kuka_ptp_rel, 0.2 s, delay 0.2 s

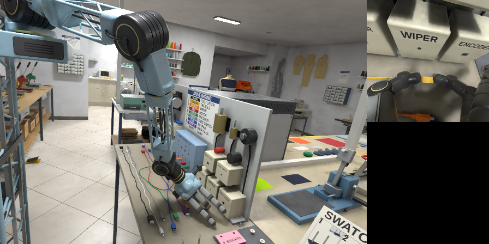R joints 53 95 22 90 -20 -37 46, 701 -320 18, 69 -11 -71, -1 -99 14, 28, tips 0 -27 158, 30 125 157, 0 24 160, -30 125 157. Torso joints 948. Base. Camera 230 -982 565, 43 87 -24, 90 -41 11

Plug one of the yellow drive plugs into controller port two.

PTP_REL {A1 0.16, A2 0.03, A3 -0.06, A4 0.19, A5 -0.14, A6 -0.16, A7 -0.03}
GRIP(27.9)
